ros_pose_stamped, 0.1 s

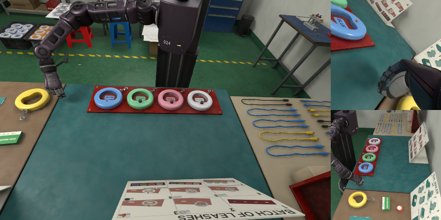R 453 -468 33, 0 0 -100, 77 64 0, 12, tips 13 27 105, 20 51 106, 5 51 106, -8 34 52, -17 33 47. Base. Camera 864 138 648, -63 -11 -77, -28 95 10
pose: {position: {x: 0.4530, y: -0.4682, z: 0.0335}, orientation: {x: -0.423, y: -0.906, z: 0.000, w: 0.002}}
gripper: {position: 0.0118}
thumb: {thumb_x: 0.0128, thumb_y: 0.0269, thumb_z: 0.1049}
index: {index_x: 0.0200, index_y: 0.0515, index_z: 0.1057}
middle: {middle_x: 0.0052, middle_y: 0.0511, middle_z: 0.1056}
ring: {ring_x: -0.0080, ring_y: 0.0336, ring_z: 0.0519}
little: {little_x: -0.0174, little_y: 0.0330, little_z: 0.0469}
base: {forward: 0.0000, left: 0.0000, turn_left: 0.000}

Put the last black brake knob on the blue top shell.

pose: {position: {x: 0.4491, y: -0.4424, z: 0.0627}, orientation: {x: -0.423, y: -0.906, z: -0.001, w: 0.002}}
gripper: {position: 0.0000}
thumb: {thumb_x: 0.0128, thumb_y: 0.0344, thumb_z: 0.1027}
index: {index_x: 0.0190, index_y: 0.0470, index_z: 0.1038}
middle: {middle_x: 0.0051, middle_y: 0.0476, middle_z: 0.1047}
ring: {ring_x: -0.0080, ring_y: 0.0337, ring_z: 0.0509}
little: {little_x: -0.0175, little_y: 0.0329, little_z: 0.0455}
